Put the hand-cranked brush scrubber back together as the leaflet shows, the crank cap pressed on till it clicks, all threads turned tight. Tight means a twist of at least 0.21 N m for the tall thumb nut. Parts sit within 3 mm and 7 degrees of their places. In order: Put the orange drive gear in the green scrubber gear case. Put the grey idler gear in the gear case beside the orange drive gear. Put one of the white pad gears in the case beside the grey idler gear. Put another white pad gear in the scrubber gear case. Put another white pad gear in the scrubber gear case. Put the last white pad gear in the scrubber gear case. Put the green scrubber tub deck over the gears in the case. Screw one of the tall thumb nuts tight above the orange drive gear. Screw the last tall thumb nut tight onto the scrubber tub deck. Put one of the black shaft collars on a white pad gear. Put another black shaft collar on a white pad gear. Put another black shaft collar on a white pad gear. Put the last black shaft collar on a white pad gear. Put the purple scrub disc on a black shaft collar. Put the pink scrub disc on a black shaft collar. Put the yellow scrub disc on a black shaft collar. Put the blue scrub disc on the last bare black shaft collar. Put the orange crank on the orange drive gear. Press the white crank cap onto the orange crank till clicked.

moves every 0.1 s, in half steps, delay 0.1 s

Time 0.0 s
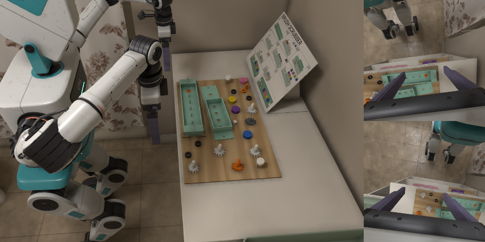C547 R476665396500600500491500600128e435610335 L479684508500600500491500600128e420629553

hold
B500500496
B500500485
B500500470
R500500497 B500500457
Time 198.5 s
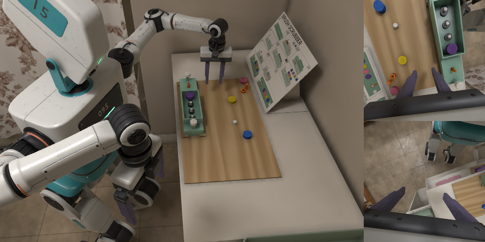C547 R474665336500600500542500591128e407609303 L536712507499600500400499506049e471656540

L609504565502522496500
L607510563503520497500
L602526560503520497500
L594542554503518497500e569512446
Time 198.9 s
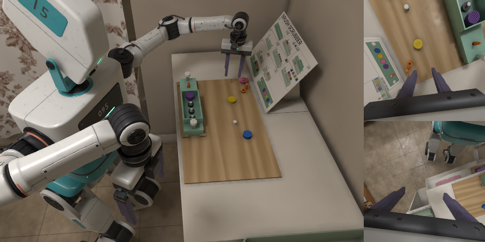C547 R474665336500600500542500591128e407609303 L559715521498600499402499522049e487661530

L571540542503514497500
L546530526503508497500
L523520514503504497500
L511510506
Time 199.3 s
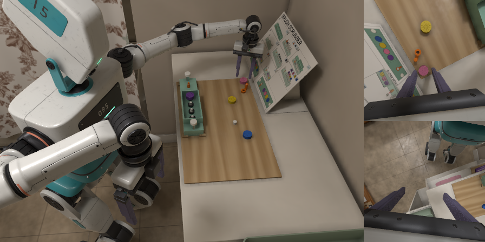C547 R474665336500600500542500591128e407609303 L570722527498600499404499528049e496663521

L504504502
hold
L500502500
hold
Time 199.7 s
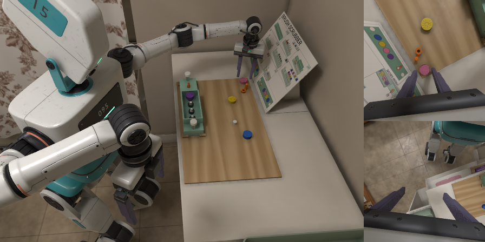C547 R474665336500600500542500591128e408609303 L570723527499600500404499529049e496663521

hold
hold
L499506498499502498500
L497512500499504498500
L497522500
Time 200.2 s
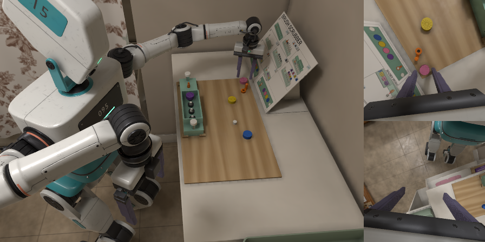C547 R474665336500600500542500591128e408609303 L570724527500600500404500530049e495663523

L500528500
L500526500
L500516500500500500460
L500508500500500500460
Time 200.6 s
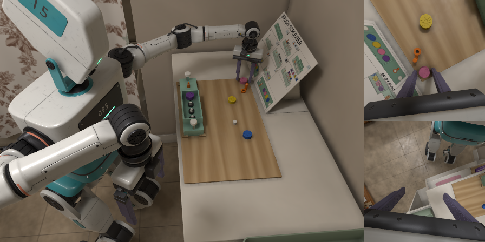C547 R474665336500600500542500591128e408609303 L570729527500600500405500530049e495665523

L500502500500500500460
L500500500500500500460
L500500500500500500490
L500500500500500500490
L500500500500500500490
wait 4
L485476489
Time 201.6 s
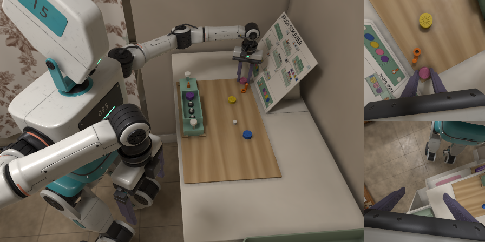C547 R474665336500600500542500591128e408609303 L570730527500600500405500530036e495665523

L465450475
L440428454
L420418437500502500500
L403436428
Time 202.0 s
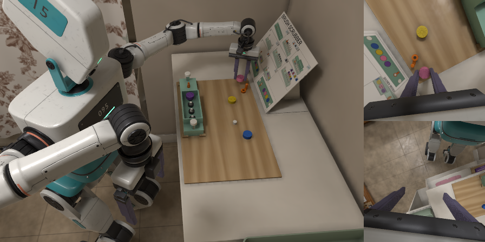C547 R474665336500600500542500591128e408609303 L560718520501600501405501530036e484660532

L394466420
L390488418
L389496417
L390500415495502504500
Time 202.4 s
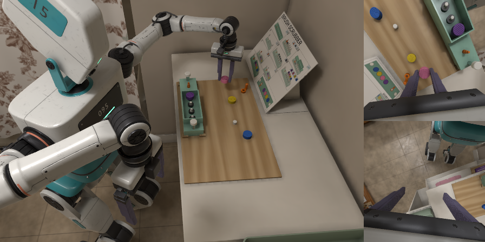C547 R474665336500600500542500591128e408609303 L538711503502600502405501531036e471656540

L390502415
L393500418e481500509
L399500423
L422500440500502503500
